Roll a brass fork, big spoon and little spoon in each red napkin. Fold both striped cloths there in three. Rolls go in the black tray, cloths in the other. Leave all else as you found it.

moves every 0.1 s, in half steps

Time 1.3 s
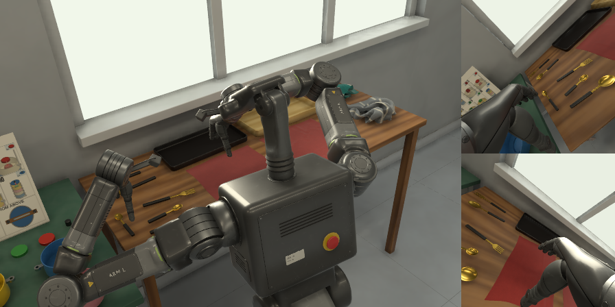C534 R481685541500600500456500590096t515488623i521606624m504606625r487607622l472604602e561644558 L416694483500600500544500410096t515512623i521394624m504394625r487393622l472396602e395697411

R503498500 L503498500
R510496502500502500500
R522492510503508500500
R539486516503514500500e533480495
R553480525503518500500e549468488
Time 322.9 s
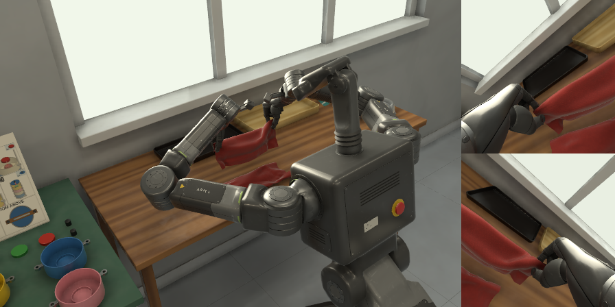C534 R525700593499600500444499583000t516540624i517556625m507545563r490543556l478542551e609683596 L475700560500600501556501417000t515461624i516445625m507455563r490457556l478458551e444678480

B501506500
B500506500
B500505500
B500505500
B501505500
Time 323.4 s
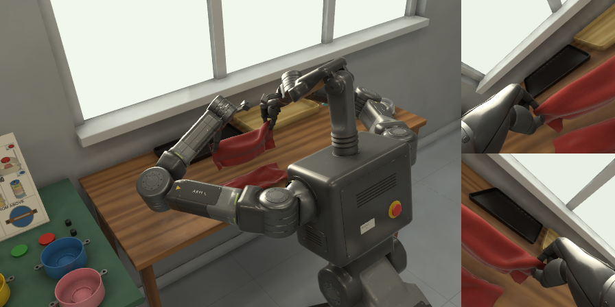C534 R523700592499600500444499583000t516540624i517556625m507545563r490543556l478542551e607683594 L473700559500600501556501417000t515461624i516445625m507455563r490457556l478458551e442678478

B500506500
B500505500
B500505500
B501505500
B501505500
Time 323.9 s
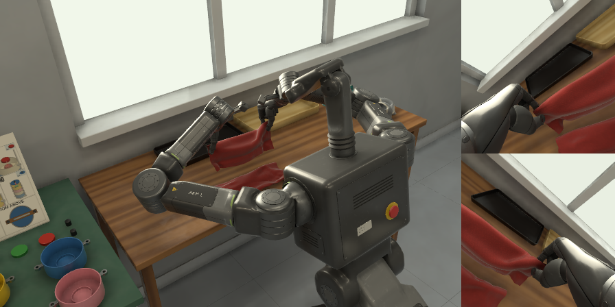C534 R521700591499600500444499583000t516540624i517556625m507545563r490543556l478542551e604683593 L471700557500600501556501417000t515461624i516445625m507455563r490457556l478458551e439678477

B500504500
B500504500
B500503500
B500503500
B500503500
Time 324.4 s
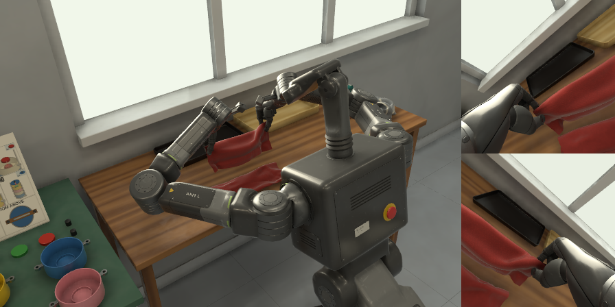C534 R519700590499600500444499583000t516540624i517556625m507545563r490543556l478542551e603683592 L469700556500600501556501417000t515461624i516445625m507455563r490457556l478458551e438678476

B500503499
B500502500
B500502500
hold
B500501500
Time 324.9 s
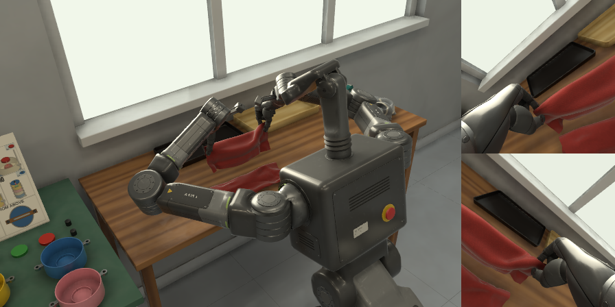C534 R518700589499600500444499583000t516540624i517556625m507545563r490543556l478542551e602683591 L468700556500600501556501417000t515461624i516445625m507455563r490457556l478458551e437678475

hold
hold
B501503500
B501509500
B501512500
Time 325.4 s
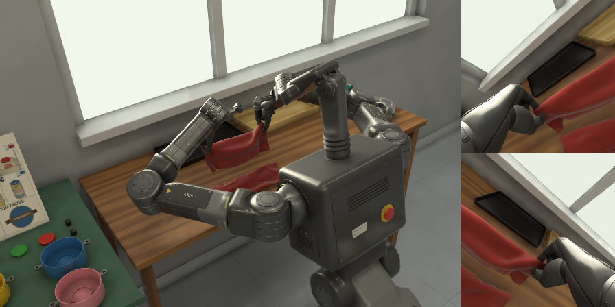C534 R517700588499600500444499583000t516540624i517556625m507545563r490543556l478542551e600683590 L467700555499600501556501417000t515461624i516445625m507455563r490457556l478458551e435678475

B500508500
hold
hold
hold
hold
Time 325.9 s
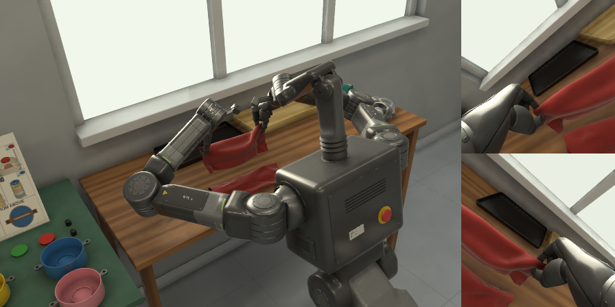C534 R515700587499600500444499583000t516540624i517556625m507545563r490543556l478542551e599683589 L465700554500600501556501417000t515461624i516445625m507455563r490457556l478458551e434678474

hold
hold
hold
hold
hold
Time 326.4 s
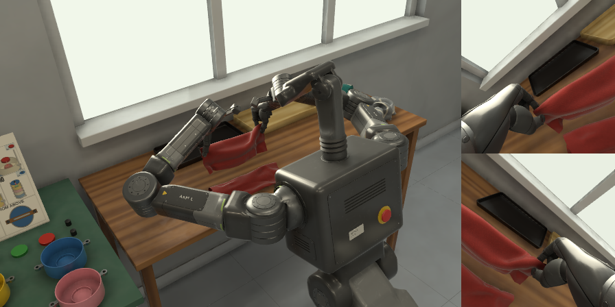C534 R515700587499600500444499583000t516540624i517556625m507545563r490543556l478542551e599683589 L465700554500600501556501417000t515461624i516445625m507455563r490457556l478458551e434678474

hold
hold
hold
hold
R497498506501500501500 L497498506501500501500
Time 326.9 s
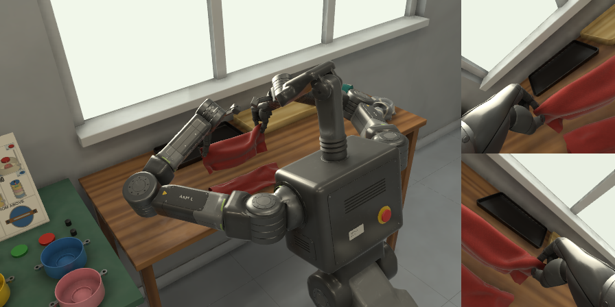C534 R515700587499600500444499583000t516540624i517556625m507545563r490543556l478542551e599683589 L465700554500600501556501417000t515461624i516445625m507455563r490457556l478458551e433678474

R492500512503500503500 L492498512503500503500
R485502522504500502500 L486500521504500502500
R480502529506500503500 L482502527506500503500
R476500533507500505500 L474502534507500505500
R474502537508500506500 L471502537508500506500
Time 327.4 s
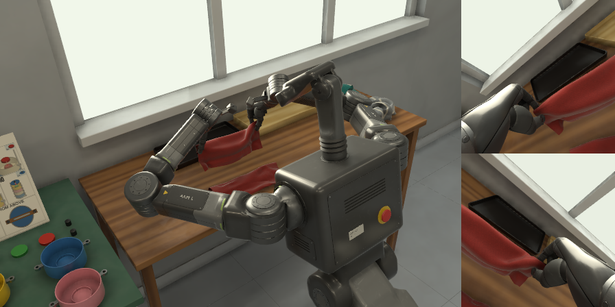C534 R510701594496600504444494582000t516540624i517556625m507545563r490543556l478542551e597684589 L460701561497600505556506417000t515461624i516445625m507455563r490457556l478458551e434679475

R473502538508500506500 L473502538508500506500
R474502540508500506500 L473504538508500506500
R474502540510500505500 L471504540508500506500
R473504538510500505500 L471502540510500505500
R471504540508500506500 L473502538510500505500
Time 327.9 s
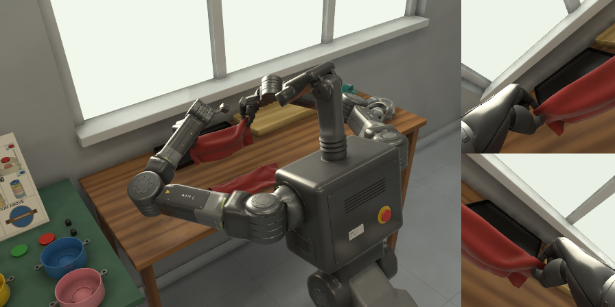C534 R503702604493599511444487582000t516540624i517556625m507545563r490543556l478542551e594685589 L453702571493599511555513418000t515461624i516445625m507455563r490457556l478458551e435681478

R471502540508500506500 L473502538508500506500e505500512
R472500541510500508500e487500498 L473502538508500506500
R473502538510500508500e487498498 L471500540508500506500
R474502540508502506500 L473502538508500506500
R473502538508500506500 L473504538510500505500
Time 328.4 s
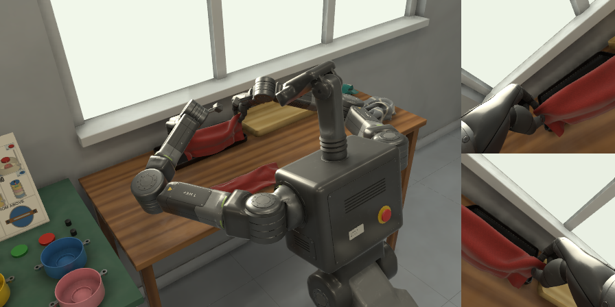C534 R495703615488598518445478581000t516540624i517556625m507545563r490543556l478542551e591686588 L445703582488598518555522419000t515461624i516445625m507455563r490457556l478458551e437682481

R471502540508500506500 L471504540510500505500
R473504538508500506500 L471504540508498506500
R473504538508500506500 L473504538508498506500
R474506540510500505500 L474506540508500506500
R474508540510500505500 L473506538508500506500
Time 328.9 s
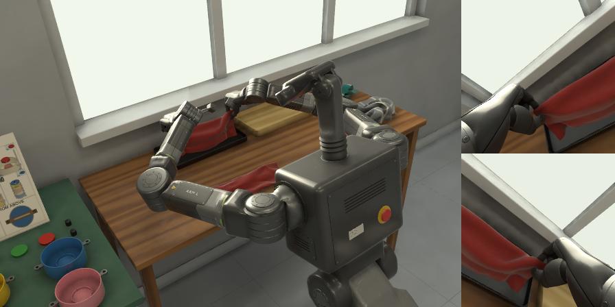C534 R488705626484595525446470579000t516540624i517556625m507545563r490543556l478542551e586687587 L437705593483596524554529421000t515461624i516445625m507455563r490457556l478458551e439684485

R475510538508500506500 L474508537511500506500
R475510538510500508500 L474510537511500506500
R475512538510500508500 L475512538508500506500
R475512538510500508500 L474512540508500506500e517504525
R474512537508500506500 L474512537508500506500
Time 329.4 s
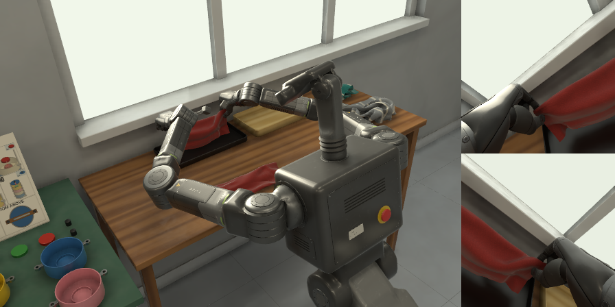C534 R481709636478592531448462576000t516540624i517556625m507545563r490543556l478542551e581690586 L430709603479593531552538423000t515461624i516445625m507455563r490457556l478458551e443686491

R476510536508502506500e472500493 L476510533508500506500
R479508530507500505500 L481510530508500506500
R485504525507500505500 L483508523507500505500
R491502517506500503500 L489502518506500503500
R497500508 L494498508
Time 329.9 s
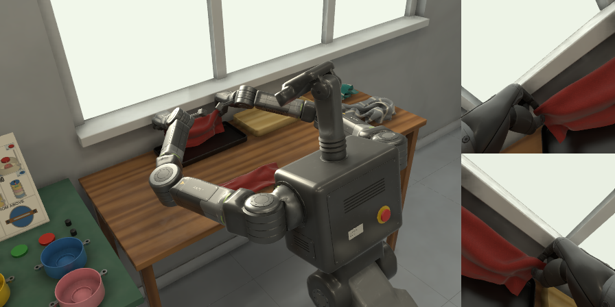C534 R476711643476590536449457575000t516540624i517556625m507545563r490543556l478542551e576690584 L426711610476590536551543425000t515461624i516445625m507455563r490457556l478458551e446688495

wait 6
L503496497
hold
hold
hold
R503502497 L500500497
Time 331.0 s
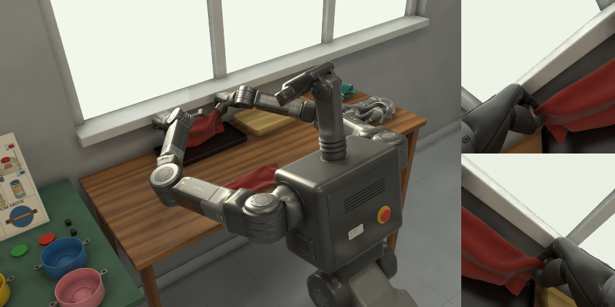C534 R476711644476590536449456574000t516540624i517556625m507545563r490543556l478542551e575690584 L426711610475590536551543425000t515461624i516445625m507455563r490457556l478458551e446688495

R503506497 L502506496
R504512496 L503514497
R504516496 L504518496
R506520492 L506520492499500499500
R509522489497500500500 L508520488497500497500
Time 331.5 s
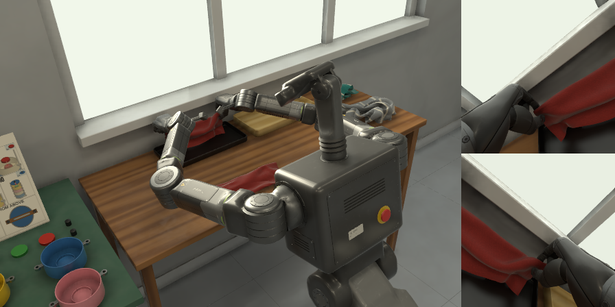C534 R476714643476590536449457575000t516540624i517556625m507545563r490543556l478542551e576692584 L426714610476590536550543425000t515461624i516445625m507455563r490457556l478458551e446690495

R511520485494500497500 L509518486496500496500
R512518484493500495500 L512516484494500497500
R512516481493500495500 L512516481493500495500
R514514482493500495500 L512514481493500495500
R514512482493500495500 L512512481493500495500e496496496
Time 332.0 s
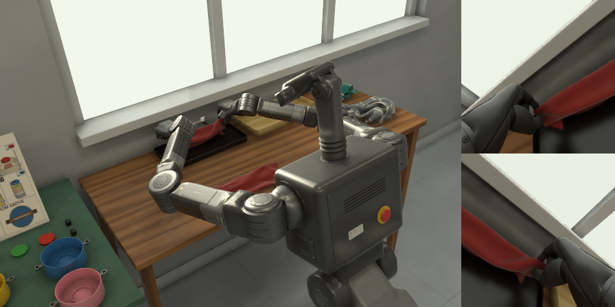C534 R479720639478592532448461576000t516540624i517556625m507545563r490543556l478542551e579695584 L428720606479592532552538424000t515461624i516445625m507455563r490457556l478458551e445692492

R514510479492500494500 L514510479492500494500
R514510479492500494500 L514508479492500494500
R514510479490500492500 L514510479489500494500
R515512481490500492500 L514512479489500494500
R514510479489500494500 L514510479489500494500
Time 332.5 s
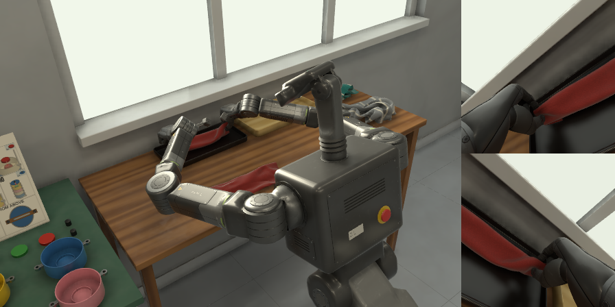C534 R482724634484596524446471579000t516540624i517556625m507545563r490543556l478542551e581695585 L432724601484596524554529421000t515461624i516445625m507455563r490457556l478458551e444691491

R514508479489500494500 L514508479490500492500
R512506481490500495500 L512506484492500494500
R511504485493500495500 L509504486493500495500
R508504490493500495500e499492501 L506502489494500497500
L505500493
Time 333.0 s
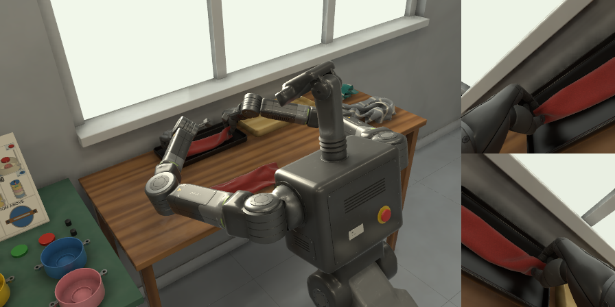C534 R485726630488598518445479581000t516540624i517556625m507545563r490543556l478542551e582695585 L435726597488598517555521419000t515461624i516445625m507455563r490457556l478458551e443692490

R503498497 L503498497499500499500
hold
hold
hold
R501500499 L500500497
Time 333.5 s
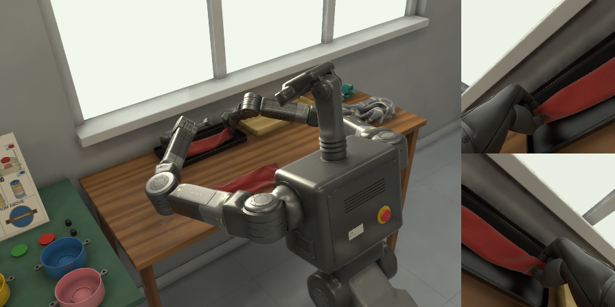C534 R485726630489598516445480581000t516540624i517556625m507545563r490543556l478542551e582694585 L435726597489598517555520419000t515461624i516445625m507455563r490457556l478458551e443691490

R500502500499500499500 L500502497497500500500
R500506500497500497500 L501506499494500497500
R499508499496500496500 L501508501494500497500
R499510501493500495500 L501510501493500495500
R497510503493500495500 L500512503493502495500
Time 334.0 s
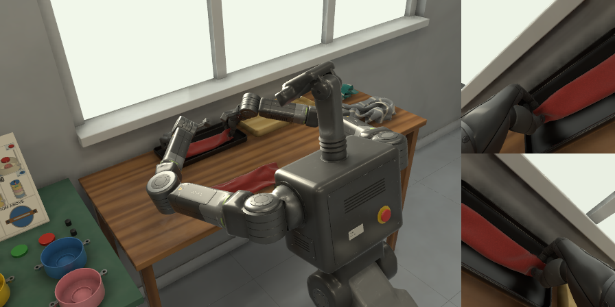C534 R485728630491599513445484582000t516540624i517556625m507545563r490543556l478542551e580694585 L435728597491599513556515418000t515461624i516445625m507455563r490457556l478458551e444692492

R495508507493500495500 L497508506493502495500
R494506508494500497500 L494506508494500497500
R492500510494500497500 L494500511494498497500
R492498510 L494500511496500496500
R492496512497500497500 L491498511497500497500
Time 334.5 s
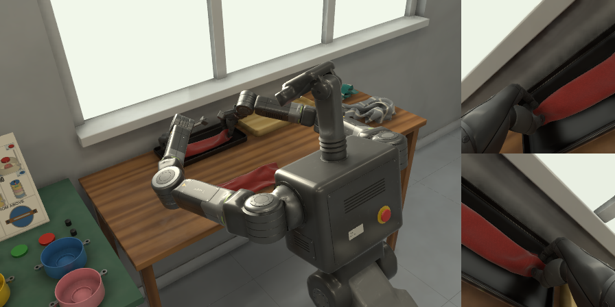C534 R483730633495600508444490583000t516540624i517556625m507545563r490543556l478542551e575693583 L433730599495600507556509418000t515461624i516445625m507455563r490457556l478458551e447691496

R492498512497500497500 L491498511497500497500
R492496512497500497500 L492496512497500500500
R494498508497500497500 L494498511497500500500
R495498507 L495498507497500500500
R497498506 L496498504499500499500
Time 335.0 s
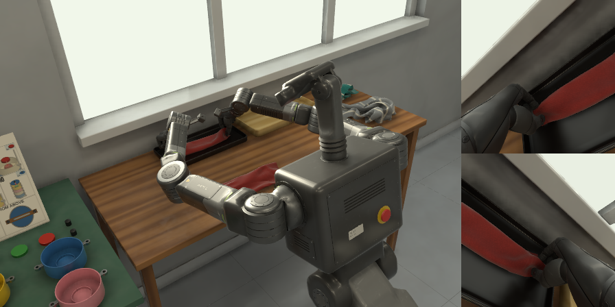C534 R481730635497600505444494583000t516540624i517556625m507545563r490543556l478542551e570691582 L431730602496600505556506417000t515461624i516445625m507455563r490457556l478458551e451689500

R500496503499500501500 L499498501
hold
hold
hold
hold
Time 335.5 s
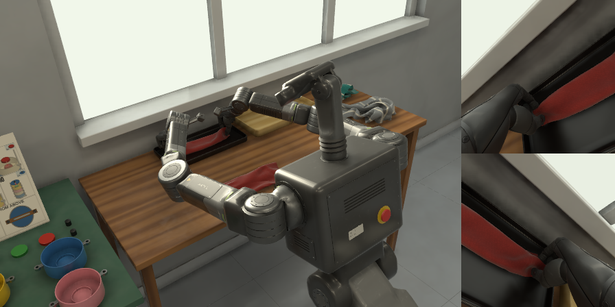C534 R481730636497600505444494583000t516540624i517556625m507545563r490543556l478542551e569691581 L431730603497600505556505417000t515461624i516445625m507455563r490457556l478458551e452689501

R500498500 L500498500
R497498503 L497498503
R497498506503500500500 L497496506501500501500
R495498507 L495498507
R492498510 L494498511503500503500
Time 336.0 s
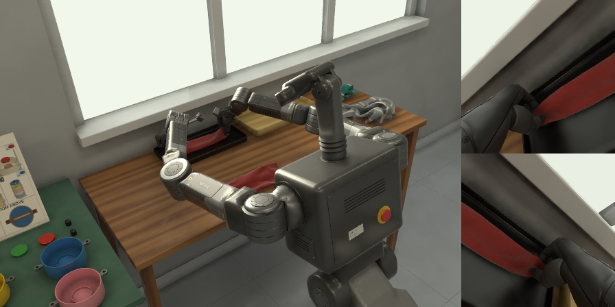C534 R480730638497600506444493583000t516540624i517556625m507545563r490543556l478542551e567691581 L430730604496600505556506417000t515461624i516445625m507455563r490457556l478458551e453689502

R491498511503500503500 L492498512
R492498512 L492498512504500502500
R494498511504500502500 L492498512
R494496511 L492498510503498503500
R495498510 L494496508
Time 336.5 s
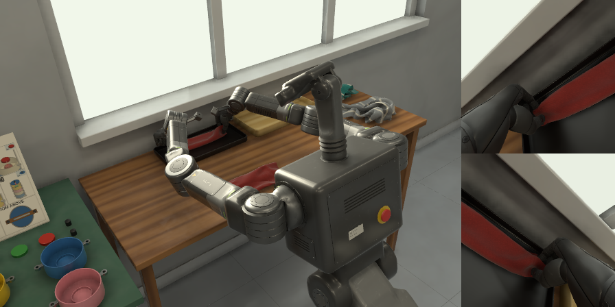C534 R478730641496600508444491582000t516540624i517556625m507545563r490543556l478542551e563690579 L428730608495600507556508418000t515461624i516445625m507455563r490457556l478458551e456688506

R495498507501500501500 L495498507501500501500
R497498503 L496498504503500500500
R501498501501500501500
R501496499 L501498499
hold
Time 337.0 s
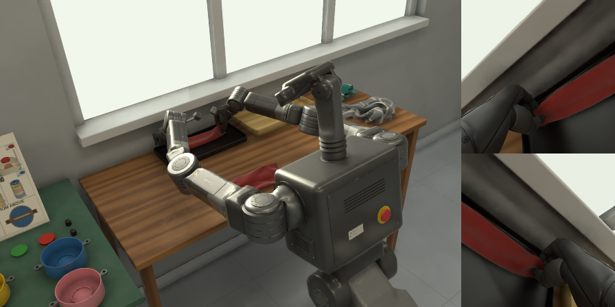C534 R477730642495600508444490582000t516540624i517556625m507545563r490543556l478542551e562689578 L427730609495600508556510418000t515461624i516445625m507455563r490457556l478458551e458687507

hold
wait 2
Lt501490497
Li502510497
Rt500505498i500494498m500500502r500499502l500499501 L502496496t501495498i501505498m500501503r500501502l501501502
Rt499497500i499502500m500499508r500499503l501498505 Lt500502500i500498500m500503506r500502507l501501503
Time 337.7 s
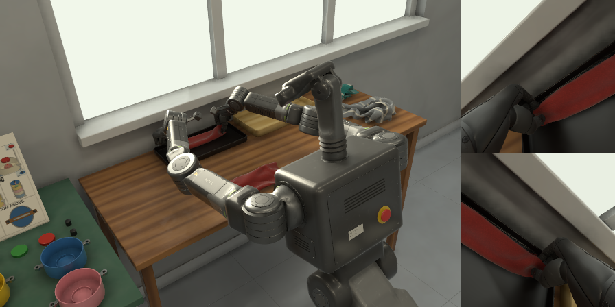C534 R477730642495600508444490582000t516540624i516556625m507545563r490542556l478541551e562689578 L427730609494600508556510418000t516461624i517445625m507455564r490457556l478458551e458687507

Rt499489501i498509501m499499509r500499506 Lt499511500i498490500m500501509r500502508l501502507
Rt499492501i499506501r500499505l501499507 Lt499507501i498494501
R502496496t500489501i499509501m500499504 L503496497t499510501i498491501m500499504r500501503l500501504
R502496496t501495500i500503500m500500502r500500502 Lt500504500i499497500m499500502r500500502
Rt501490500i500507500m500500502r500500502 Lt500510500i500493500m499500502r500500502l500500501
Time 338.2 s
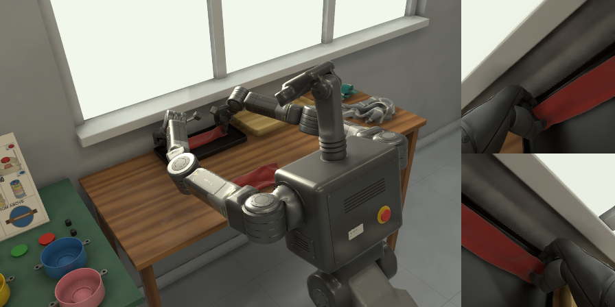C534 R477730642495600508444490582010t515529624i515565626m506543574r490541563l479539559e562689578 L427730609494600508556510418010t515471624i515435626m507456573r490460565l479460559e458687507

Rt500490500i500507500 Lt501510500i500493500r500500501
Rt500490500r499500502 Lt500507500i500494500m500500501l500501501
Rt500493500 Lt500502500
Rr500499501 Lt500499500
Rr500499501
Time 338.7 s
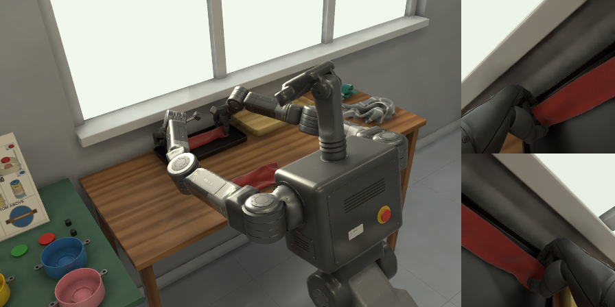C534 R477730642495600508444490582024t515518624i515572626m506544575r490540566l479539559e561689578 L427730609494600508556510418021t515478624i515429626m506456574r490460566l478461560e458687507

Rt500499500
hold
Rt500501500
hold
Rt500502501
hold
Rt500502500
Rt500503500
Rt499503500
Rt499502500
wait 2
R504492499501500501500 L503490494501502501500
R506484497503500503500t500499500i500501500 L502482493t500501500i500499500
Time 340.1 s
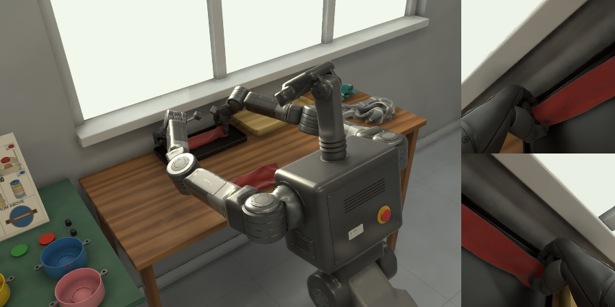C534 R477730642495600508444490582020t515523625i515572626m506544575r490540566l479539559e562689578 L427730609494599508556510418021t515478624i515428626m506456574r490460566l478461560e457687507

R509474498 L500474492503500503500
R510468493504500504500t501498500 L502468490506500503500i500499500
R513464491504500504500 L505464485506500503500t500501500i500499500e478490482
R515464487506500503500t500498500i499501500 L508464482504500502500e478488479
R518466481t500499500i500501500 L511466476
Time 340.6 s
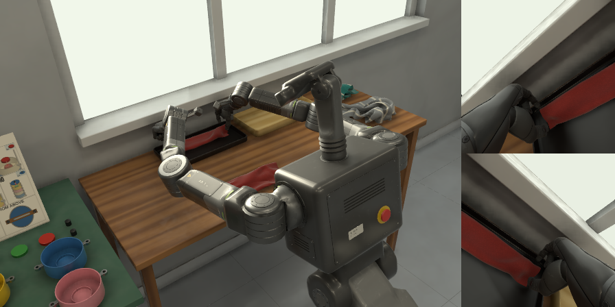C534 R479723641492599512445486582022t515521625i515573626m506544575r490540566l479539559e568688581 L427722607492599512555514418023t515479624i515427626m506456574r490460566l478461560e452685502

R518470475500500500500t500499500 L516470472t500501500i500499500
R521474473496500498500e524490511 L519472470499500499500
R521476470t500499500i500501500e522488510 L521474470t500501500
R521476470e524492508 L520478468496500498500
R520476468499498499500 L521478470t500501500i500499500
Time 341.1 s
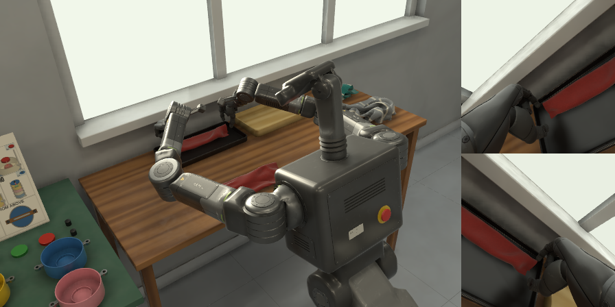C534 R484716634492599511445486582024t515520625i515574626m506544575r490540566l479539559e575687584 L432716599492599511556513418024t515480624i515426626m506456574r490460566l478461560e446684496

R521478470497498497500 L521478470
R520476471496500498500t500499500 L520476471497500497500t500501500
R517476471 L518478473
R517478474499500499500 L517480474
R515484481499500499500 L514484479499500499500
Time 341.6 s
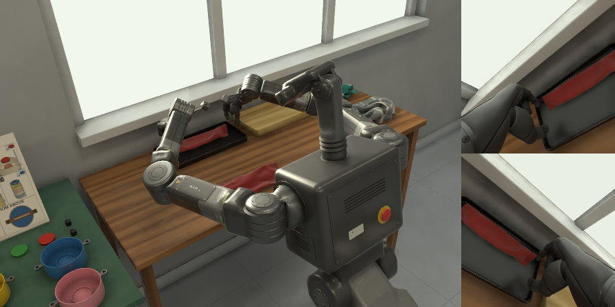C534 R488711627494599509444489582025t515519625i515574626m506544575r490540566l479539559e581686586 L436711593494599509556511418025t515481624i515425626m506456574r490460566l478461560e443683491

R511488485 L511486485
hold
hold
R501498499
hold
L503496497
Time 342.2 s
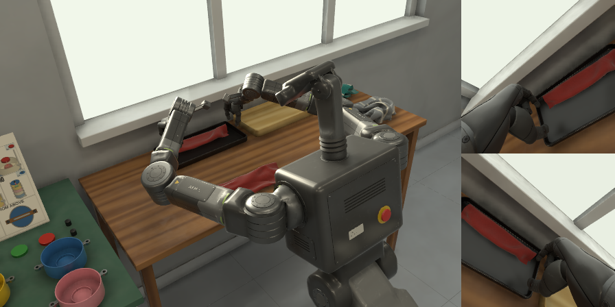C534 R489710626494599509444489582025t515519625i515574626m506544575r490540566l479539559e582685586 L437710592494599509556510418025t515481624i515425626m506456574r490460566l478461560e442682490

hold
hold
R506498489499498499500 L508498490499502501500
R514498479 L514498482
R523498466499496499500 L521500470499504499500
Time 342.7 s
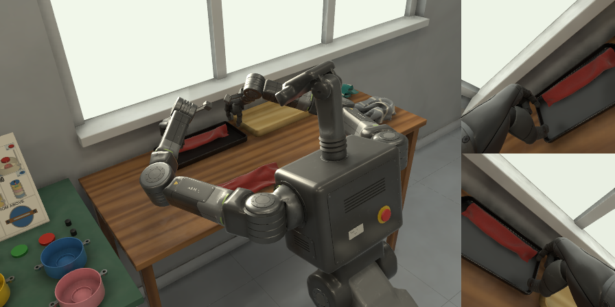C534 R491710624494600508443490582025t515519625i515574626m506544575r490540566l479539559e583686587 L439710590494599508555510417025t515481624i515425626m506456574r490460566l478461560e442682489

R529498458499494499500 L527500462499506499500
R535500449499492499500 L533500454499508499500
R535500444499492499500 L538500450497508500500e482502468
R538500441497492497500e539504505 L539500448496506498500e482500468
R538500441496492498500e537502505 L539500448496506498500e483500469
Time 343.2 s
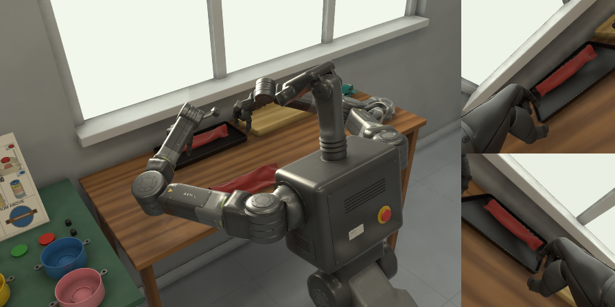C534 R498711612495600507439492578025t515519625i515574626m506544575r490540566l479539559e592688588 L447711579495600507550509414025t515481624i515425626m506456574r490460566l478461560e437684481

R540498443496492498500e535502503 L538500447497508497500
R538500441497494497500e534506502 L538502447497508497500
R537498442499492499500 L538500450496508498500
R538502441497492497500 L539500448496508498500
R538502444497492497500 L539500448497508500500
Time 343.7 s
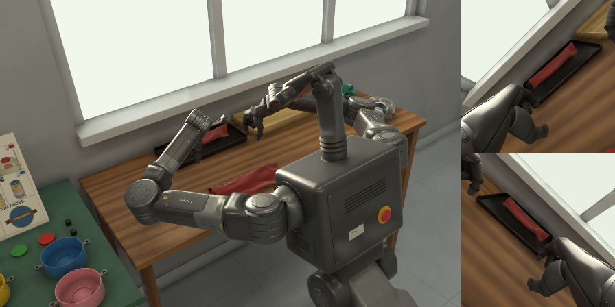C534 R509711596496600505433494574025t515519625i515574626m506544575r490540566l479539559e601689589 L457711565497600505544506410025t515481624i515425626m506456574r490460566l478461560e434684473

R538500441497492497500 L539502448499508499500
R537500442497492497500 L538502447496508498500
R538500441497492497500 L538500447496508498500
R537500442496492498500 L539498448496508498500
R538500444496492498500e523496498 L538500450499506499500
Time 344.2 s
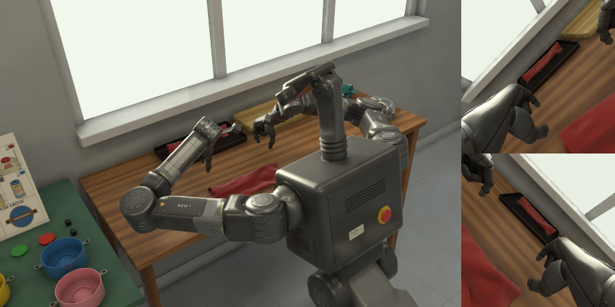C534 R518712582498600502428497569025t515519625i515574626m506544575r490540566l479539559e608690588 L467712552498600503538503408025t515481624i515425626m506456574r490460566l478461560e432685467

R535500449499494499500 L536500454499506499500e494496478
R532500452499494499500 L532502458497506500500e495494483
R525500462 L526500466497506500500
R518500473499496499500 L518500475
R509498483 L509498486499502499500
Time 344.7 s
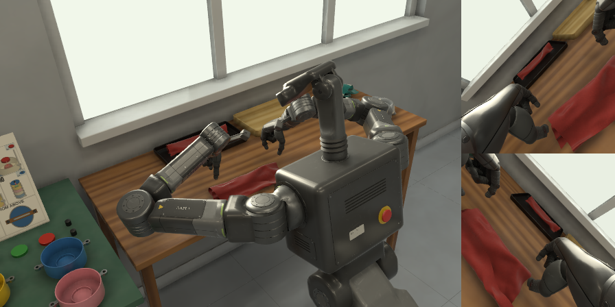C534 R525712573498600501425498566025t515519625i515574626m506544575r490540566l479539559e612690588 L473712544499600502534502406025t515481624i515425626m506456574r490460566l478461560e431685462

R505498493
L501498499
hold
hold
R502498496500496500500 L504498496500506500500
R503498494500490500500 L507500496500512500500
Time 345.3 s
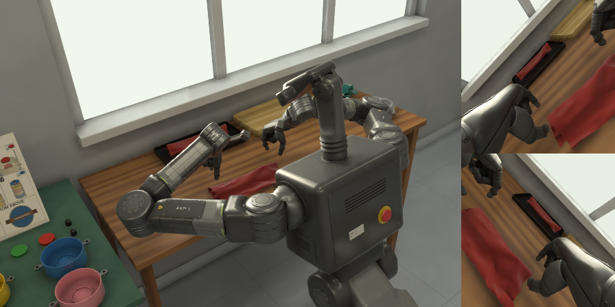C534 R525712572499600501424498565025t515519625i515574626m506544575r490540566l479539559e612690588 L474712543499600501531502405025t515481624i515425626m506456574r490460566l478461560e430685462

R505500490500482500500 L510500493500520500500
R506500489500476500500 L512500492500526500500
R506502486500472500500 L516502491500530500500
R506502486499468499500 L516502491500534500500
R506502486499468499500 L518502490500536500500
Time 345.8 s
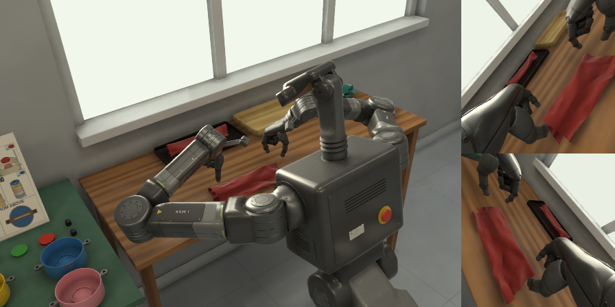C534 R526713570499600501412499548025t515519625i515574626m506544575r490540566l479539559e617691587 L477713542499600501511501401025t515481624i515425626m506456574r490460566l478461560e430686458

R506502486500468500500 L518502490499536499500
R508502485500468500500 L518504490499536499500
R507502483500468500500 L516502491500534500500
R506504486500468500500 L516504491500536500500
R506504486500468500500 L516506491500536500500
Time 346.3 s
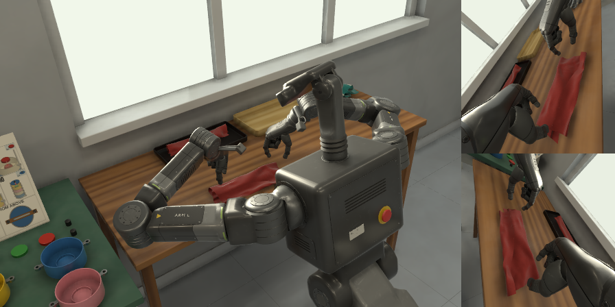C534 R528714566499600501402499520025t515519625i515574626m506544575r490540566l479539559e622692586 L481715539500600501476501403025t515481624i515425626m506456574r490460566l478461560e429688455

R506504486497468500500 L515508489499536499500
R506504486497466500500 L513506491500536500500
R506508486500466500500 L513508491500536500500e500502497
R506510486500468500500 L515512492500536500500
R505512485500468500500 L513514491500536500500
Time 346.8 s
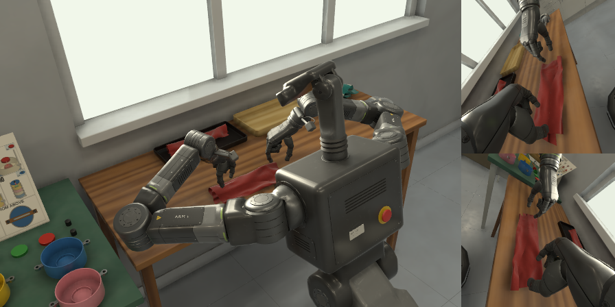C534 R529716563500600500400500491025t515519625i515574626m506544575r490540566l479539559e624693585 L484717537500600501448500415025t515481624i515425626m506456574r490460566l478461560e430689454

R505514485500468500500 L513514491500536500500
R505516485500468500500 L512514492500536500500
R505518485500468500500 L512516492500536500500
R505520485500466500500 L512518492500536500500
R505520485500468500500 L512518492500536500500
